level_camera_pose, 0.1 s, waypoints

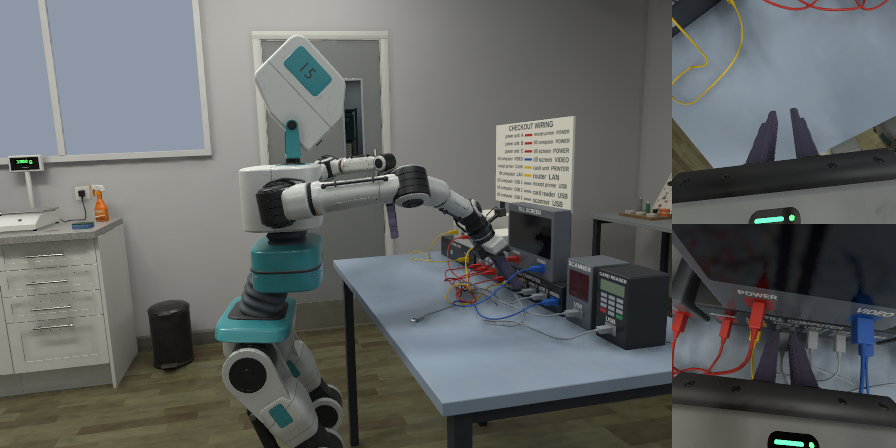R 499 398 1304, 54 84 9, 17 -1 -99, 16. L 196 301 1638, 10 99 -3, -21 -1 -98, 22. Base. Camera 444, -1 15 99, 100 5 0
R625599576554584509517499401016 L549575660510599497479499402022 B500500500

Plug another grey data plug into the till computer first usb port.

R628600576554584509517499401000 L549575659511599498479500402022
